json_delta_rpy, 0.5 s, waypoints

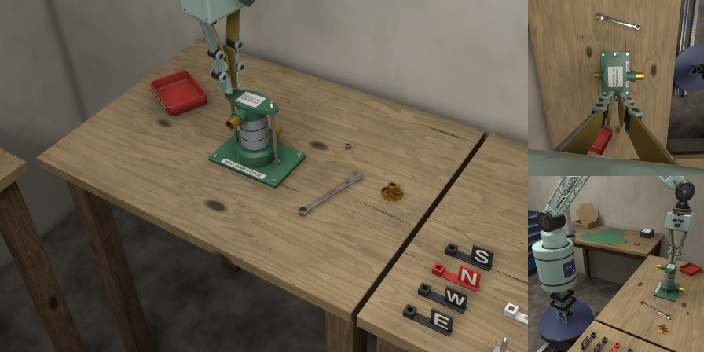R 860 62 190, -1 0 -100, -99 16 1, 12. Camera -50 -753 997, 58 48 -66, 58 -81 -8

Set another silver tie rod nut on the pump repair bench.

{"arm": {"position": {"x": -0.1, "y": -0.1, "z": 2.1}, "rotation": {"roll": 0.2, "pitch": -0.2, "yaw": 47.0}, "grip": 0.00}}
